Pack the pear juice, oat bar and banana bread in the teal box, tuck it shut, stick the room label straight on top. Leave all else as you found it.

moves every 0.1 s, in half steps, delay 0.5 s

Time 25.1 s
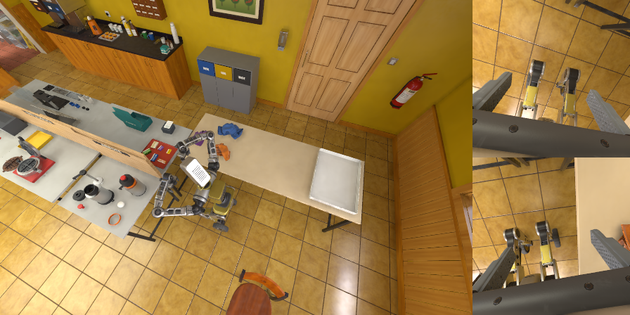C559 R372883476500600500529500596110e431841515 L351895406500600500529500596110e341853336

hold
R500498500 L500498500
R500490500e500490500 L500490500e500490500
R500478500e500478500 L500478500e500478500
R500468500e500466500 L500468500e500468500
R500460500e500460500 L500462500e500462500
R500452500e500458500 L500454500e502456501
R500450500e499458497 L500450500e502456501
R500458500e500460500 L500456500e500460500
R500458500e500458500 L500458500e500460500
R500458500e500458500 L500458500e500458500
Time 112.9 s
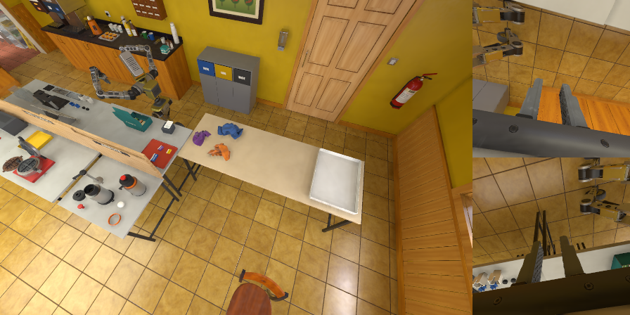C559 R137851811491597478593500463026e210812843 L103851728509597522407500538026e118833657

B499500509
B499500510
B499500512
B499500513
B499500514
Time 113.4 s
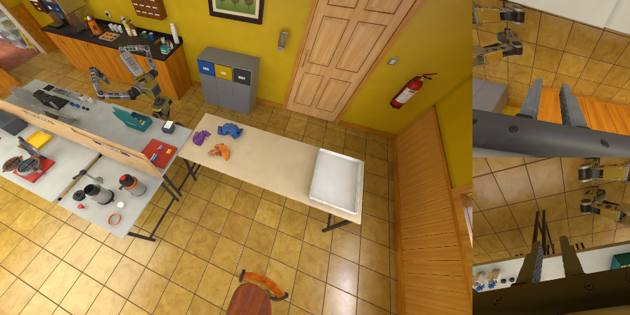C559 R136851810491597477593500464026e209812843 L103851726509597522407500537026e119833655

B499500515
B498500516
B498500516
B498500517
B499500517
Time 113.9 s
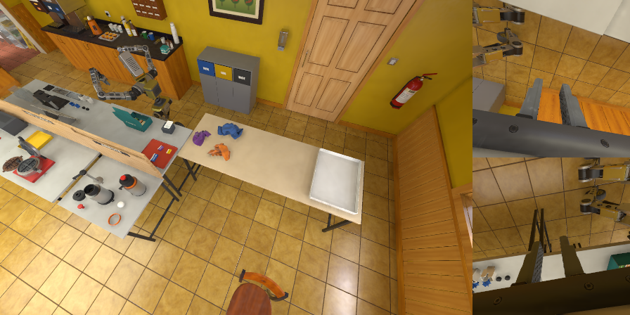C559 R133851806492597477595500468026e205812842 L104851721508597523405500532026e123833651

B499500517
B498500517
B498500518
B498500517
B499500516
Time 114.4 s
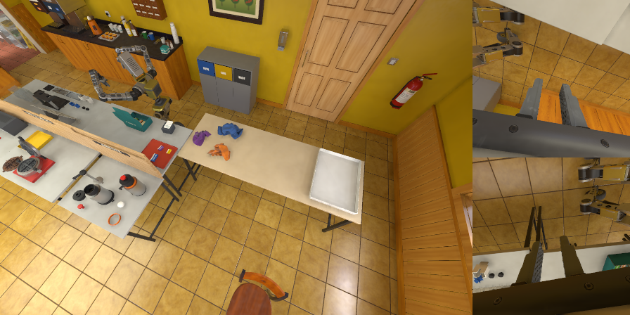C559 R129851801494597477597500474026e199812841 L106851714507597523404500526026e129833645

B499500516
B499500515
B498500514
B499500513
B499500512
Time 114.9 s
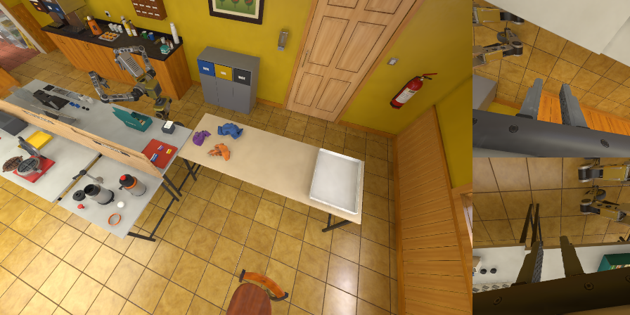C559 R126851795495597476598500480026e192812839 L108851707505597524402500520026e135833640

B499500510
B499500509
B499500507
B499500506
B500500504
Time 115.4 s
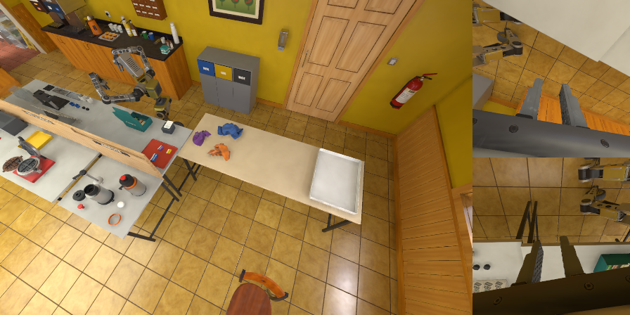C559 R123851790496597476599500486026e187812838 L110851701504597524401500515026e141833635

hold
B500500501
hold
hold
B500500501
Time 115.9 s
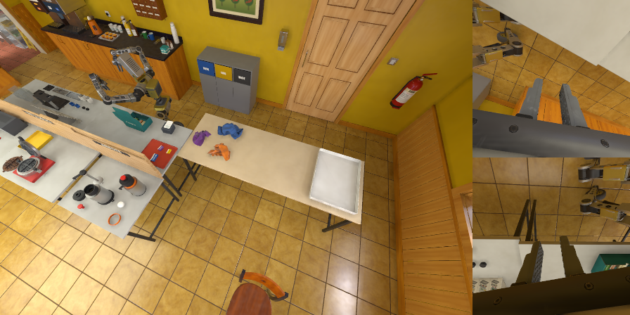C559 R122851787497597476599500489026e184812837 L111851697503597524401500512026e145833633

B500500503
B500500503
B499500503
B499500504
B500500505
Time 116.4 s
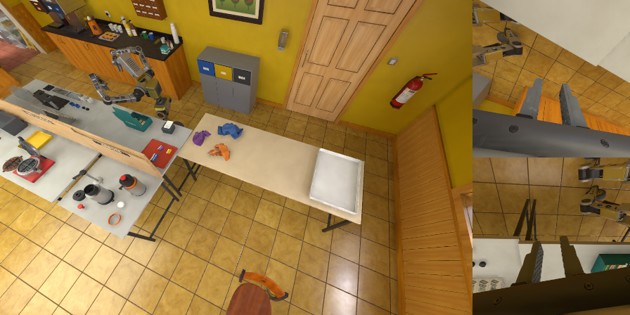C559 R122851787497597476599500489026e184812837 L111851697503597524401500512026e145833632

B500500505
B500500505
B499500506
B499500507
B499500507
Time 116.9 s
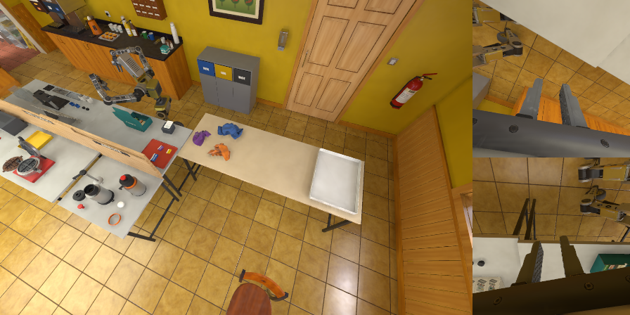C559 R121851785498597476600500490026e183812836 L112851696503597524401500510026e147833631

B500500507
B500500507
B499500508
B499500508
B499500508
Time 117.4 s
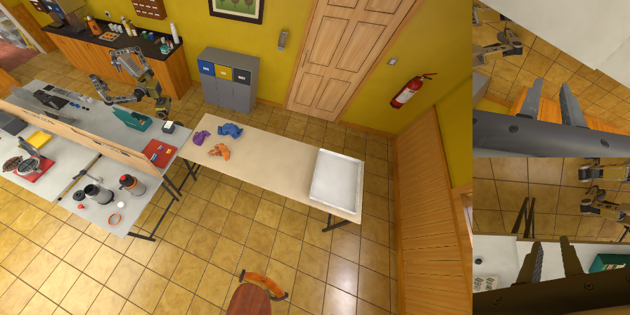C559 R120851783498597476600500493026e180812835 L113851693502597524400500508026e149833630

B499500508
B499500509
B499500509
B499500509
B499500509
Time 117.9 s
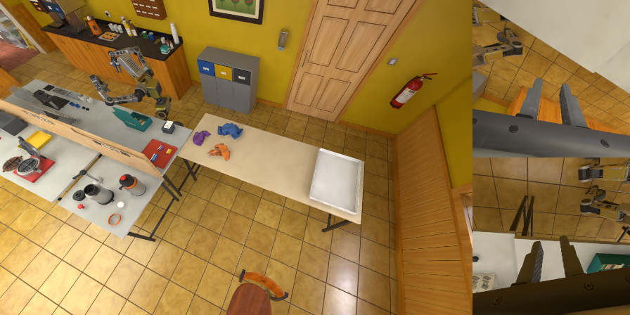C559 R119851780499597476600500496026e178812834 L115851690501597524400500505026e152833628

B499500509
B499500509
B500500509
B500500508
B499500508
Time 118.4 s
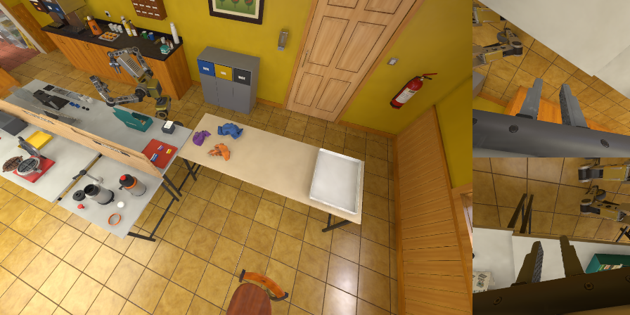C559 R118851777500597476600500499026e175812833 L117851687501597524400500502026e156833626

B499500508
B499500508
B499500508
B499500508
B500500507
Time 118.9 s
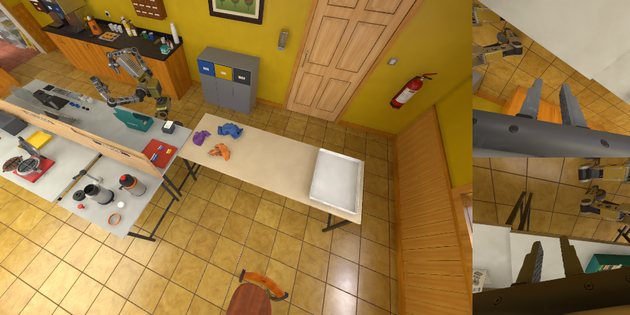C559 R117851773501597476600500502026e172812831 L118851683500597524400500498026e160833624

B500500506
B499500506
B499500506
B499500506
B500500505
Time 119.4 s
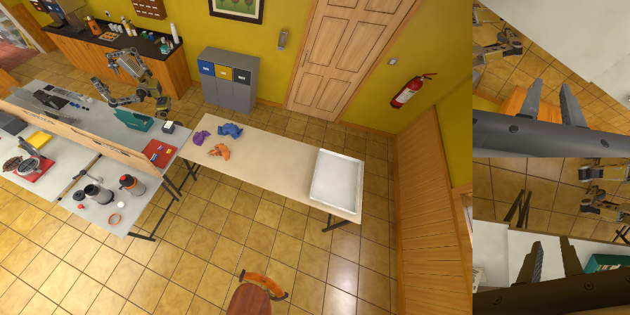C559 R116851770501597476600500505026e169812830 L120851680499597524400500495026e164833622

B500500504
B500500504
B500500503
B500500503
hold
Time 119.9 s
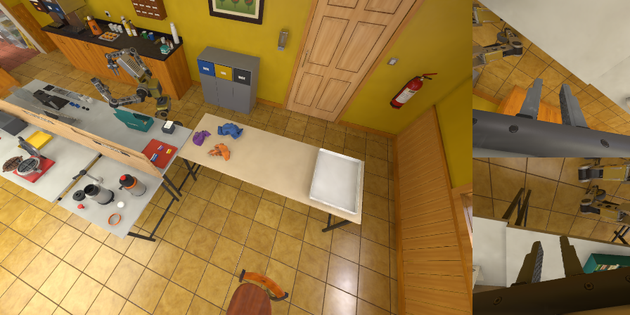C559 R115851768502597476600500507026e167812828 L122851678499597524400500493026e167833621

hold
B499500501
hold
B499500506
B499500514
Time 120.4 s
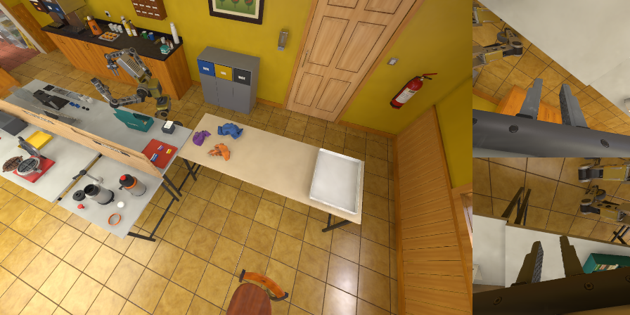C559 R115851767502597476600500509026e166812828 L122851677498597524400500492026e168833620

B498500524
R499500497 B497500532
B496500541
R501500498 L501500498 B496499548
L501500498500498500500 B495499555
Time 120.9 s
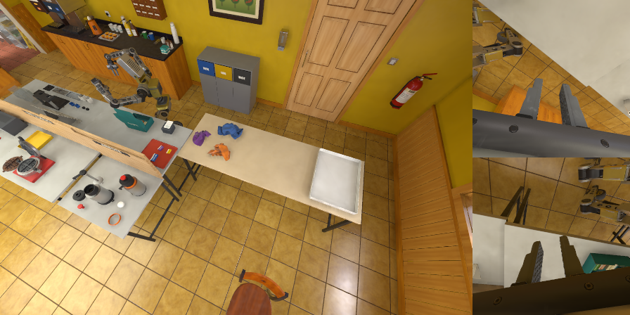C559 R115851765502597476599500510026e165812827 L124851676498597524400500490026e170833619

B494500562
R501500498 L503500499 B494500567
B494500572
B493499576
B492499579
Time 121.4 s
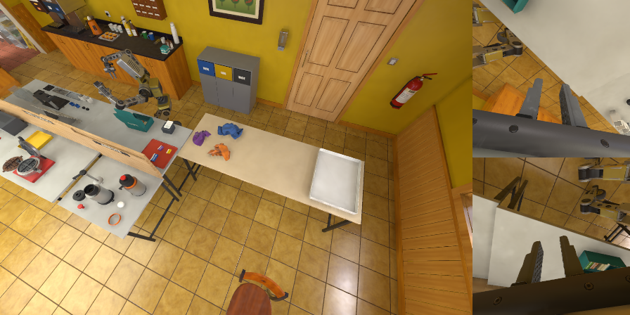C559 R113851749506597477597500525026e155812819 L135851662494597523403500476026e187833614

B492499580
B493500581
B493500581
B493500580
B492499578
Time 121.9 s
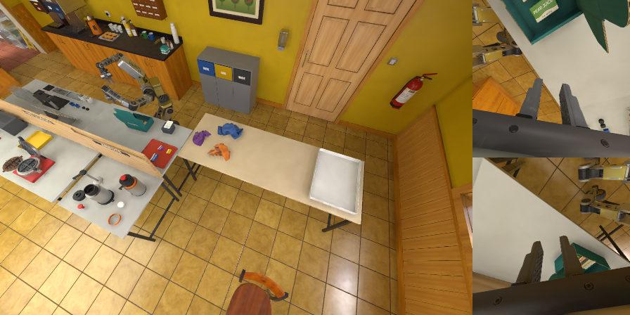C559 R115851720512597479587500550026e137812800 L160851642488597521413500450026e221834610

B493499575
B493499570
B494500565
B495500559
B495500553
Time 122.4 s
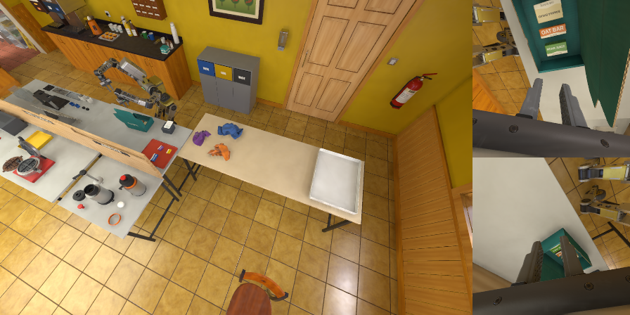C559 R127851689518597484568500574026e124812772 L193851629482597516433500426026e262834617

L498500499 B496500546
B497500538
L498500499 B497500529
R497500501 B498500521
B499500512
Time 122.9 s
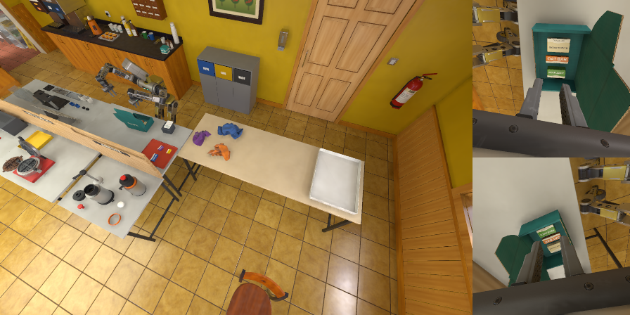C559 R144851668521597489547500588026e120812746 L223851626479597511453500412026e293834632

R497500501 L498500499
hold
hold
hold
R484514471 L483514469
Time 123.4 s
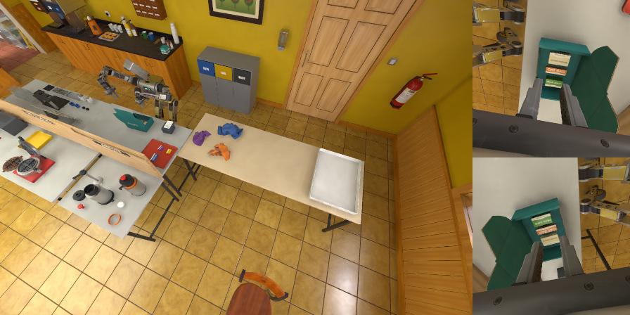C559 R153851660522597491536500593026e120812733 L237851627478597509464500407026e308834643

R466528442500502500500 L464528437500502500500
R458538427 L456538424
R459536428500502500500 L458536425500502500500
R462532431e516516444 L459534428
R462532431499502502500e518516443 L458536427499502502500
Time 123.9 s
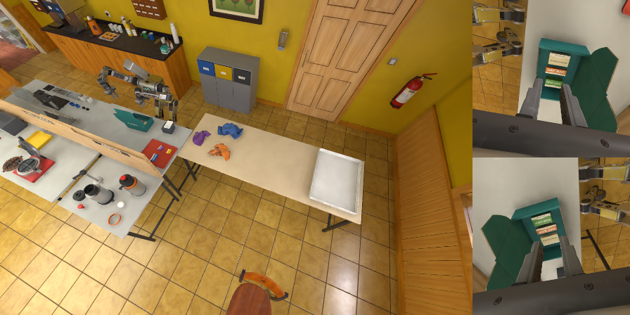C559 R152851659522597491536500593026e120812733 L236851626478597509464500407026e308833643

R460534430e520524439 L458536425
R462532436500502500500 L462532431498502499500
R478520460 L477520457
L491506485
L500498500
